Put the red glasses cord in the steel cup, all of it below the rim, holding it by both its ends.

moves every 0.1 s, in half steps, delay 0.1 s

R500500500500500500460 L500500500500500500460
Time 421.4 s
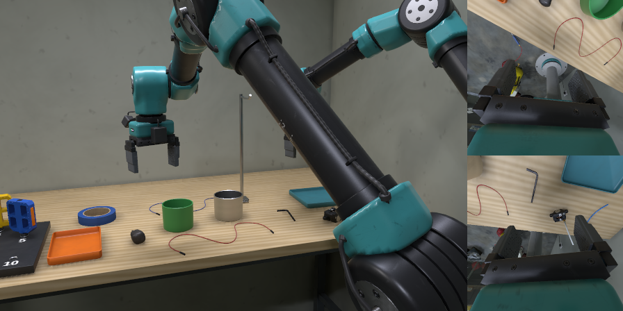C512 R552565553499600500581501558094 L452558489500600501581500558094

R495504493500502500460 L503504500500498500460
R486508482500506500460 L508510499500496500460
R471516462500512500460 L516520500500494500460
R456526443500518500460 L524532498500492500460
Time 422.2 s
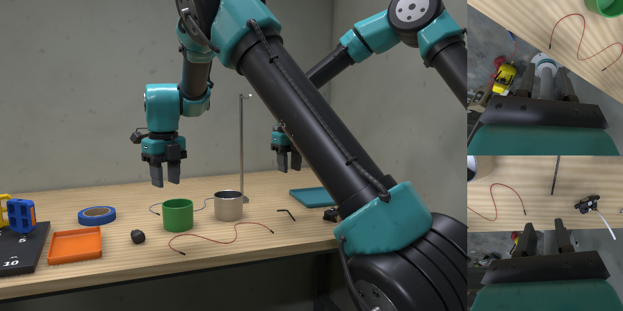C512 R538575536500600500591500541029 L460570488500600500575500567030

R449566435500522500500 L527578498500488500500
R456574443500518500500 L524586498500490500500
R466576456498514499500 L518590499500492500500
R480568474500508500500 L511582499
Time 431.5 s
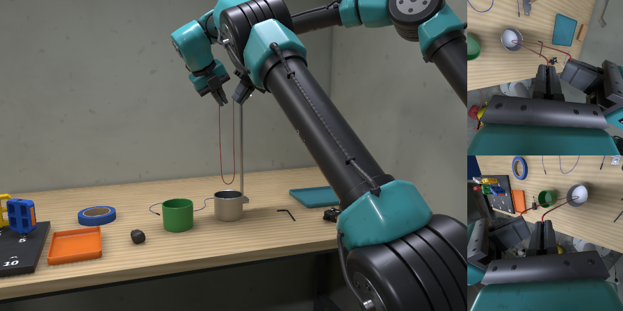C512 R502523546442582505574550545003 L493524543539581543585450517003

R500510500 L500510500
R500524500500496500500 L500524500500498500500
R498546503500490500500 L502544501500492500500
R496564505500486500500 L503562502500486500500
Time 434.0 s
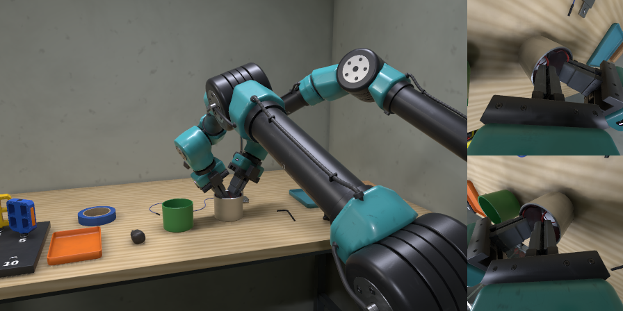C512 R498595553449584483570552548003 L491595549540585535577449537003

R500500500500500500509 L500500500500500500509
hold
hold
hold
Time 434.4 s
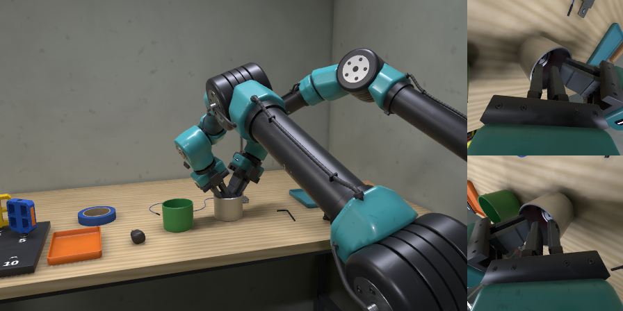C512 R498595553449584483570552548012 L491595549540585535577449537012

hold
R500498500 L500498500
R504488501 L497488498
R509474502501500498500 L493474492
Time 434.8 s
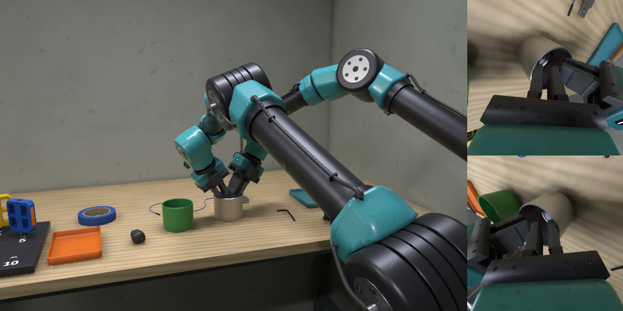C512 R498594553449584483570552548012 L491594549540585535577449537012

R520452500502500497500 L491454483499500502500
R532436497501500496500 L488438470498500503500
R545432495503500492500 L485430458495500506500
R551434489506500489500 L481432450494500511500
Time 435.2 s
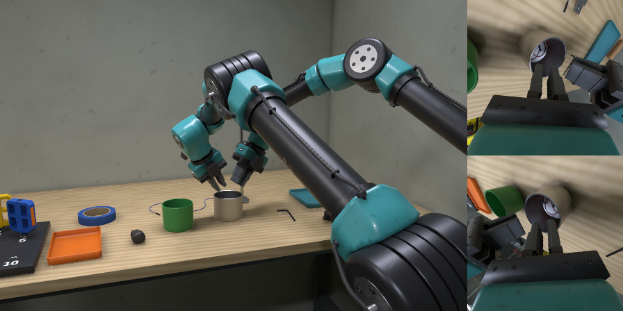C512 R504583552452586484572550549012 L489583544538586534578450538012

R557438486507500488500 L483440444493500512500
R557448486507502488500 L486450443491498511500
R544464489505502491500 L490464454494498508500
R527480491503500492500 L493478469495500506500
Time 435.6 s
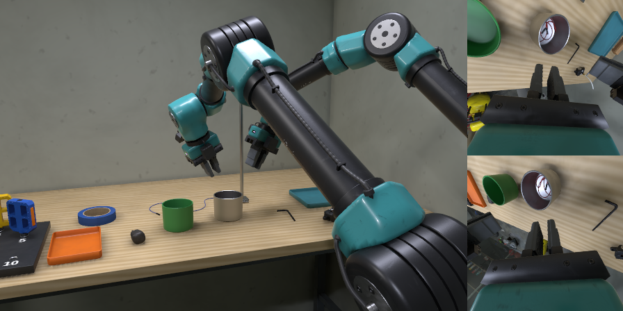C512 R515572550458590488576542550012 L486572533531590530581458541012

R514492495
L500498497
hold
hold
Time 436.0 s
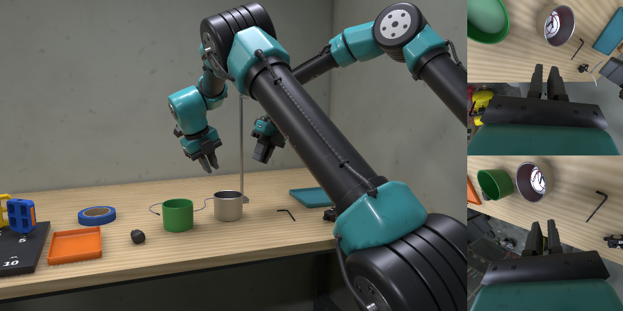C512 R519569549461592490577539551012 L485569529529592528582461542012

hold
R500500500500500500540 L500500500500500500540
R500500500500500500540 L500500500500500500540
R500500500500500500537 L500500500500500500536
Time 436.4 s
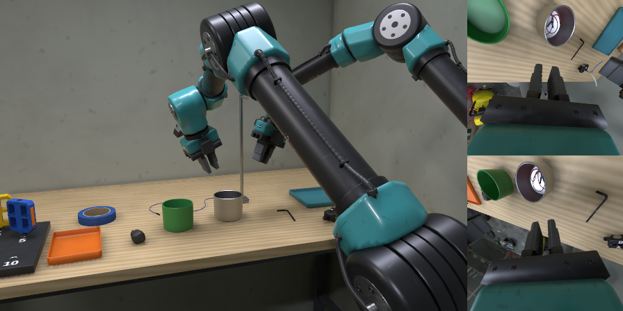C512 R519569549461592490577538551022 L485569529529592528582461542023

hold
hold
hold
hold
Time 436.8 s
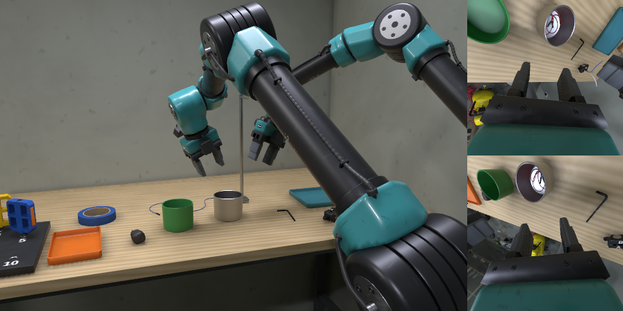C512 R519569549461592490577538551054 L485569529529592528582461542054

hold
hold
hold
hold
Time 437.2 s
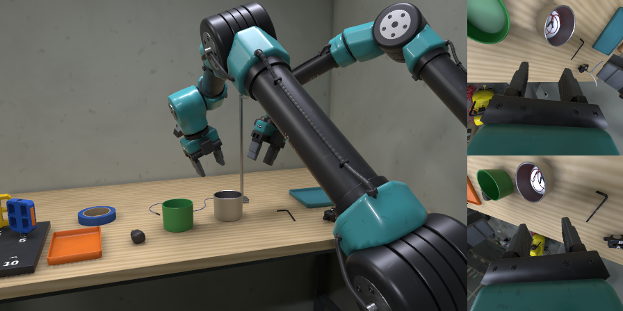C512 R519569549461592490577539551055 L485569529529592528582461542054

hold
hold
hold
hold
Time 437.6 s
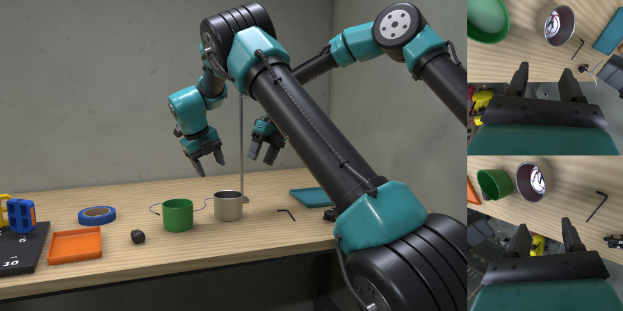C512 R519569549461592490577539551055 L485569529529592528582461542054

hold
hold
hold
hold
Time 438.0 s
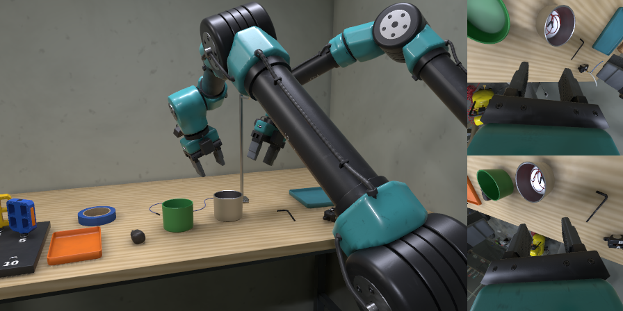C512 R519569549461592490577539551055 L485569529529592528582461542054

hold
hold
hold
hold
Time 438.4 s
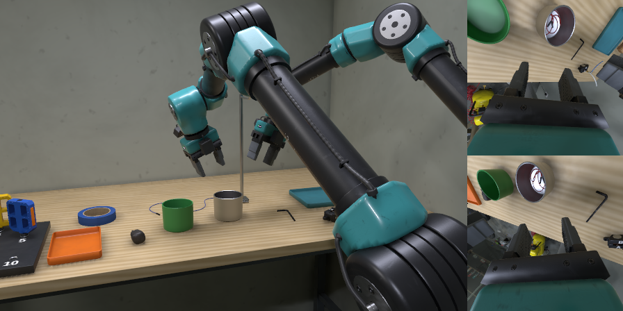C512 R519569549461592490577539551055 L485569529529592528582461542054

hold
hold
hold
hold
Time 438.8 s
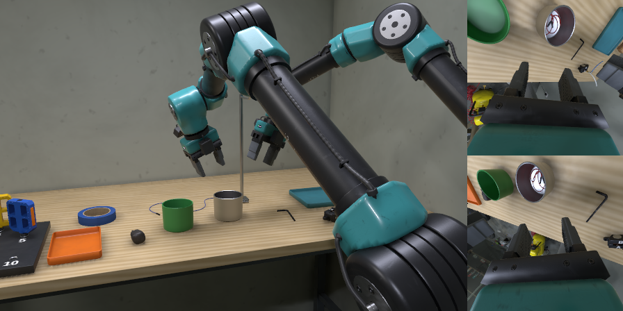C512 R519569549461592490577539551055 L485569529529592528582461542054

hold
hold
hold
hold
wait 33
done
